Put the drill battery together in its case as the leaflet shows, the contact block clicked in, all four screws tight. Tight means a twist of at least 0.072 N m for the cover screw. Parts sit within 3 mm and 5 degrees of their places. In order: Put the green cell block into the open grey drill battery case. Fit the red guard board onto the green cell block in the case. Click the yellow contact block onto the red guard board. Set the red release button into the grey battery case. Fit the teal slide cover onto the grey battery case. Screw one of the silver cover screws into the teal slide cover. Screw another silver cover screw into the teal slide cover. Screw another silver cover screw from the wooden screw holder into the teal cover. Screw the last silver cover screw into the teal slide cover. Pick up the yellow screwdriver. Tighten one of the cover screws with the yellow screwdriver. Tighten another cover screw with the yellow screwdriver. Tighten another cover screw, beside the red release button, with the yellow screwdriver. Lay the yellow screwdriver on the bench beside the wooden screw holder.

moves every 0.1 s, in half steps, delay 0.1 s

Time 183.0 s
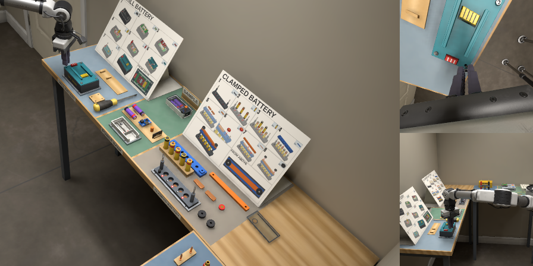C543 R402755600499600500480500402008e314685583

hold
R500508502
R501514504
R501518504
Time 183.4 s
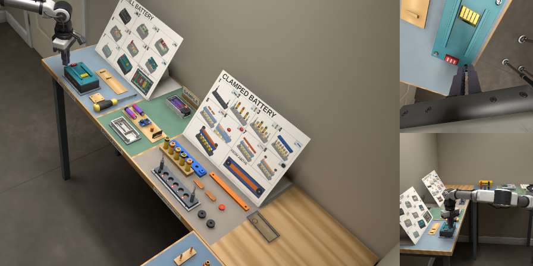C543 R402756601499600500480500402008e314685583

R500516502
R500514500
R500512500
R500508500
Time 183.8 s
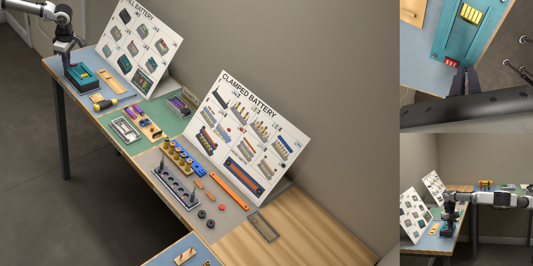C543 R402759601499600500480500402008e314687584

hold
hold
R500502500500544500500e496506501
R500504500500590500500
R500502500500608500500e500520506
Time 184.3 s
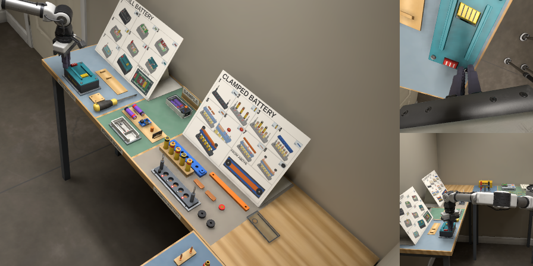C543 R402759601499600500459500409008e314689584

R500502500500610500500
R500502500500610500500e497518505
R500502500500610500500
R500504500500610500500e497520505
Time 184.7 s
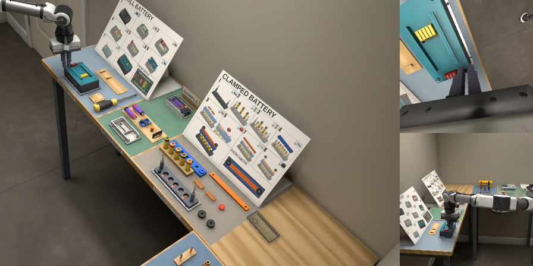C543 R402759601498600500403499477008e313693585

R500504500500608498500
R500502500500608498500e497520505
R500502500500610500500e499512502
R500502500500610500500
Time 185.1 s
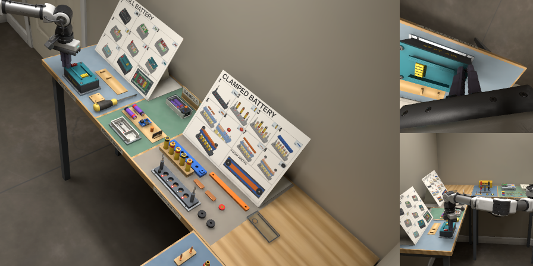C543 R402759601499600500417499555008e313697586

R500502500500608500500e503516503
R500502500500608500500
R500502500500610500500e499514502
R500502500500610500500
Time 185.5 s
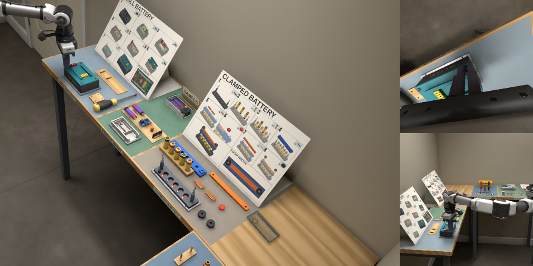C543 R402759601499600500483500599008e313700587

R500502500500608500500e500512502
R500502500500608500500e496510501
R500502500500610498500e496508501
R500502500500610498500
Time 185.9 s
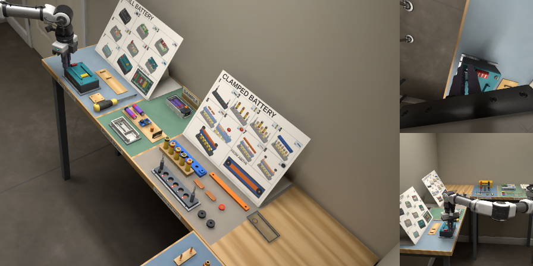C543 R402759601499600500552501586008e313702587

R500502500500608500500e500514502
R500502500500608500500e502510501
R500502500500610500500
R500502500500610500500e498508500
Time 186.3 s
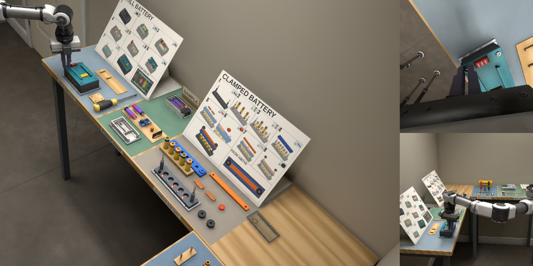C543 R402759601499600500599501511008e313705587

R500502500500608500500
R500502500500608498500e498504500
R500502500500610498500
R500502500500610500500e498508500
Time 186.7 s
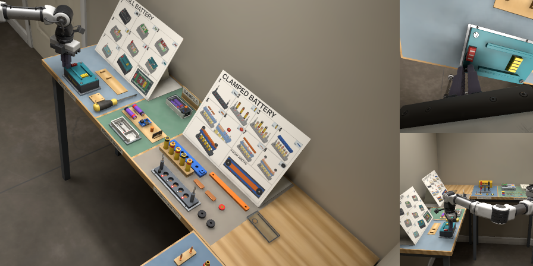C543 R402759601499600500582501443008e313706588

R500502500500602500500
R500502500500564500500
hold
hold
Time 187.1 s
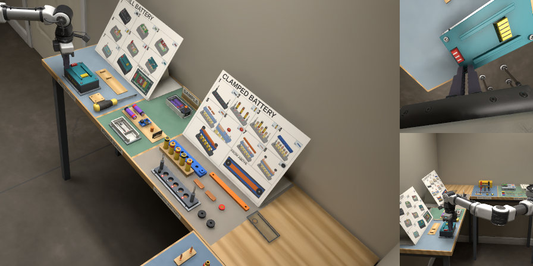C543 R402759601499600500536501407008e313708588

R500502500500500500500
hold
R500502500500500500510
R500502500500500500505
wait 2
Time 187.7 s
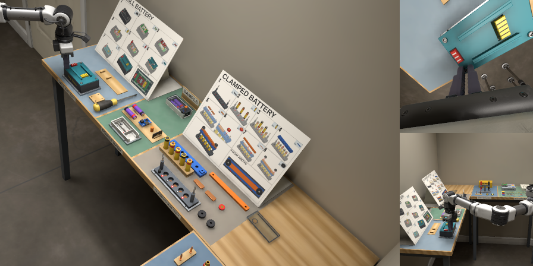C543 R402760601499600500536501407018e313708588

hold
hold
R500498500500496500500
R500490500500482500500e498488499
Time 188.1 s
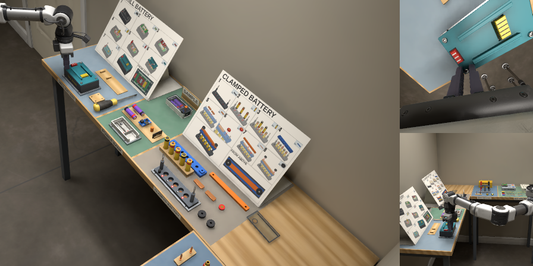C543 R402760601499600500537501407013e313708588

R500482500500464500500e500482498
R500486502500436500500e500484498
R500494502500412500500e502492500
R500500500500400500500
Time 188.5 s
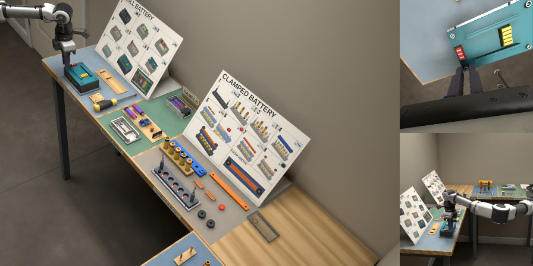C543 R402757601499600500574501433013e313705587

R500500500500396500500e502492500
R500500500500396500500
R500498500500398500500e498490499
R500500500500398500500
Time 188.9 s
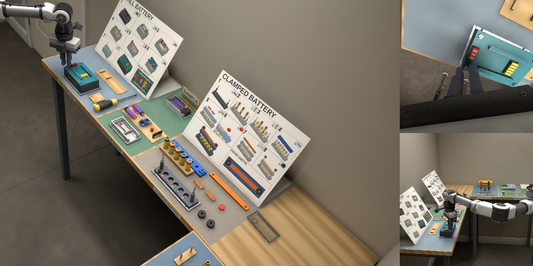C543 R402757601499600500600501494013e313704587

R500500500500396500500e500486498
R500502500500396500500
R500500500500398500500e500486498
R500500500498398500500
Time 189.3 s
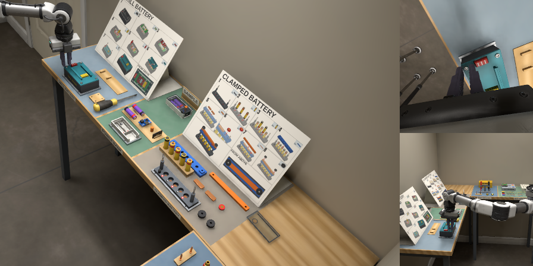C543 R402757601499600500576500565013e312701587

R500500500498396500500e501486498
R500500500500396500500
R500498500500398502500
R500500500500398500500e501486498
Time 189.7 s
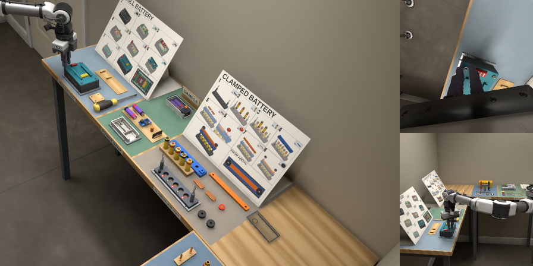C543 R402757601499600500509500600013e313699586

R502502500500396500500
R500500500500396500500e499482496
R500500500500398500500
R500498500500398500500e501482496
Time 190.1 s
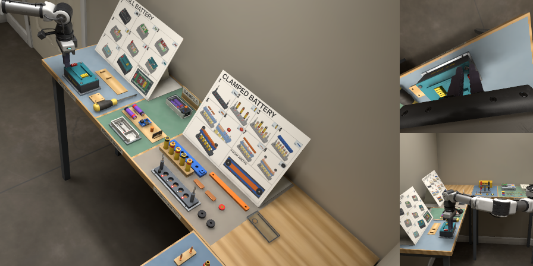C543 R402757601499600501437499578013e313695586

R500500500498396500500
R500500500498396500500e503480495
R500500500500398500500
R500500500500398500500
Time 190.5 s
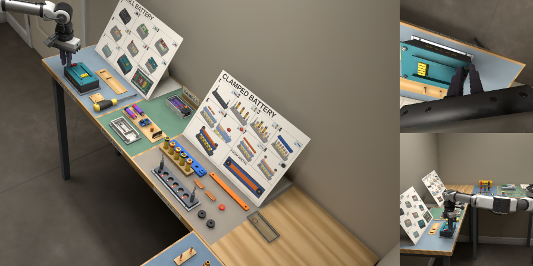C543 R402757601499600500400499502013e313691585

R500502500500400500500e503482495
R500510500500422500500
R500516498500450500500
R500514500500476500500
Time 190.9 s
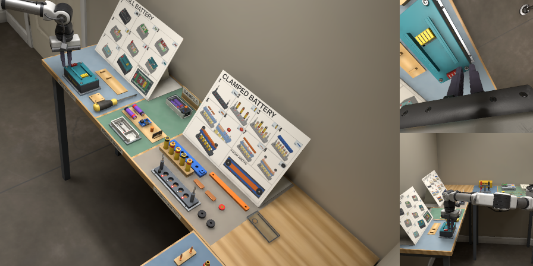C543 R402758601499600500413499450013e314689584

hold
hold
R500500500500500500487
hold
hold
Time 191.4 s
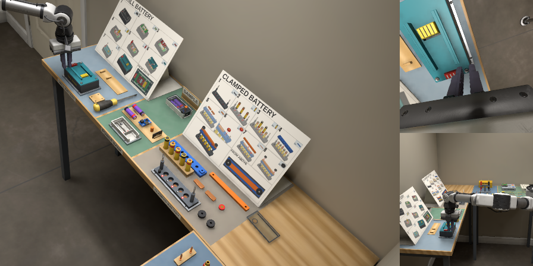C543 R402760601499600500417499444009e314690584

hold
R500500500500508500500
R500500500500546500500e500506502
R500500500500588500500
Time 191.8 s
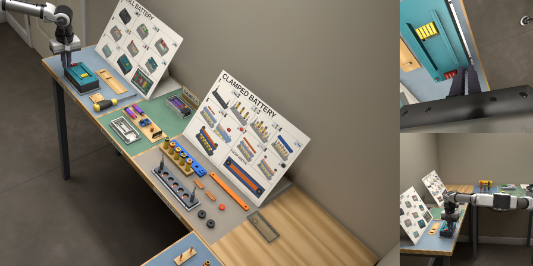C543 R402760601499600500413499450008e314690585

R500500500500606500500e497518505
R500500500500610500500
R500500500500612500500e499518504
R500500500500612500500
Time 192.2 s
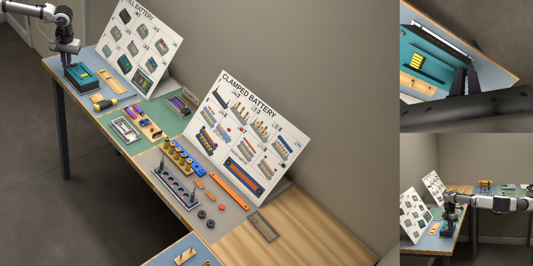C543 R402760601499600500403499526008e313695586

R500500500500610500500e499512502
R500500500500610500500
R500500500500612500500e499514502
R500500500500612500500
